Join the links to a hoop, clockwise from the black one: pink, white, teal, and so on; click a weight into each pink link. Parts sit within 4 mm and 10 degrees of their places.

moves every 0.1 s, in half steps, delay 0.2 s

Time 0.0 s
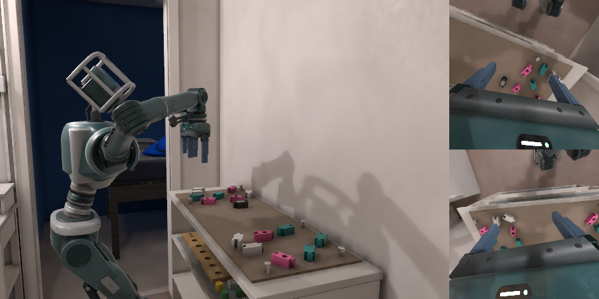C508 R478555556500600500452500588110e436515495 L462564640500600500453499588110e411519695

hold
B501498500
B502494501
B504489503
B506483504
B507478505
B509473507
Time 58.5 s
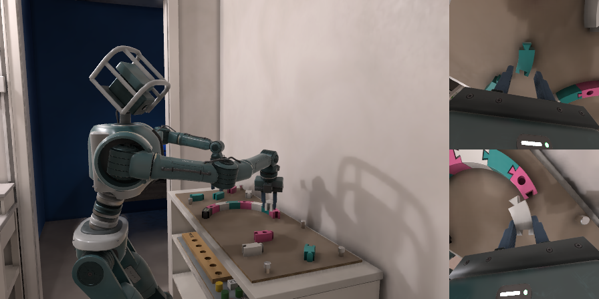C508 R547613601506597521597499475032e500560528 L492615684499600500577501437044e420547703

R535522500500500502500 L500504500
R533520499 L500510502
R520516501 L500518502
R506514499 L500522500
R500516500 L500526498
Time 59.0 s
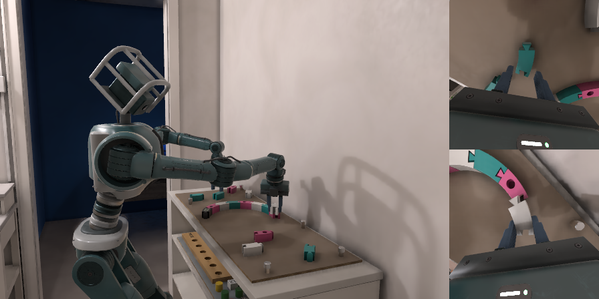C508 R554617601505598521597500475032e499560535 L492616684499600500578501437044e420548703

R500522500 L500526500
R500526500 L500526502
R500528500 L500524500
R502524500 L500518500
R502518500 L500512500
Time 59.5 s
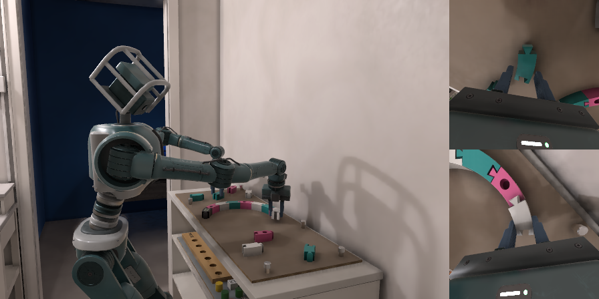C508 R554622601505598521597500475032e498562537 L492623684499600500578501437044e421549703

R500510502
hold
hold
R498502500500500500512 L502500500500500500478
hold
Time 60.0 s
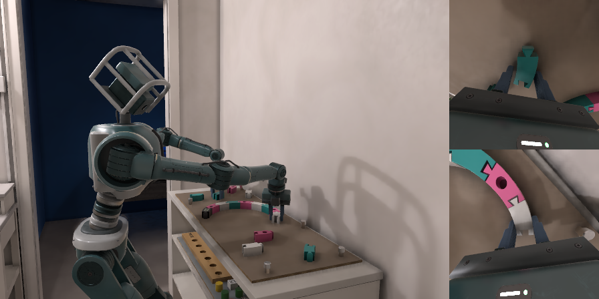C508 R555626601506598521597500475032e497564538 L492625684499600500577501437044e422550702

hold
hold
hold
hold
R500492500 L500490500
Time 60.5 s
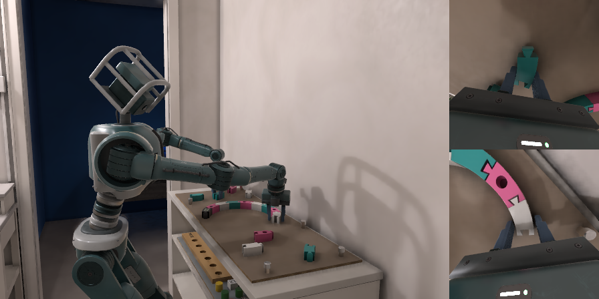C508 R554626601506598521597500475044e497564538 L492625684499600500577501437032e422550702

R500476500 L498474500
R500458498e505492495 L498456500e491484502
R500446498e508476492 L500440498
R496448491498504502500 L507440489
R492460480496512501500 L514456473
R486478462495522503500 L530474447
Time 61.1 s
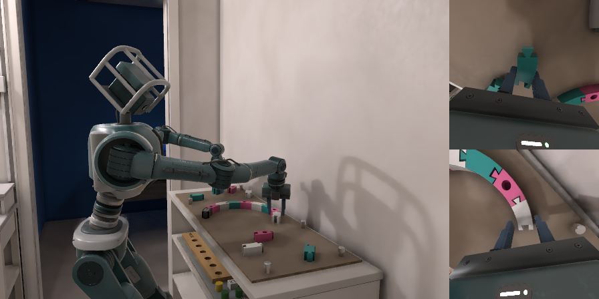C508 R555618601506598521597500475044e498561536 L492617684499600500578501437032e420547703

R481492440493532503500 L545490420
R476500427491540504500 L559498396
R473502420490546506500 L568498380e601488462
R472502418490548508500 L572500373498498498500e613488446
R470502415492548508500 L575500369e614488432
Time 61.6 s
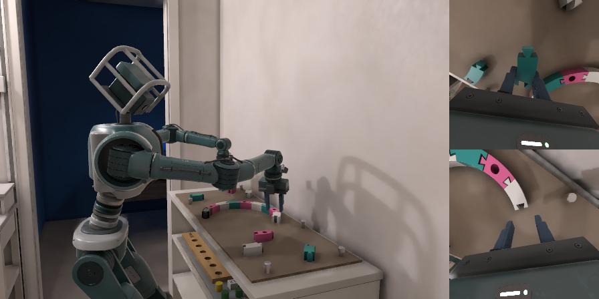C508 R551612589508599514588499453044e502560520 L501610667499600501577501437032e434545699

R468504417492548508500 L575500368
R468510417491548510500 L575498369500498500500
R470512423493544511500 L573498369
R474516433496540509500 L573500369
R480512446496532507500 L575500369e578506376
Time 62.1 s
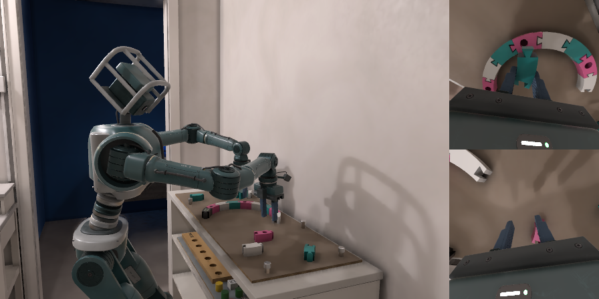C508 R543613566505600503560500420044e501562500 L521610633499600500578501438032e464543680

R486506464497522505500 L574500373500498498500e563504369
R492502482499512504500 L568504382e549514368
R497500493500504502500 L558512398e533518374
L544514426
L529508453
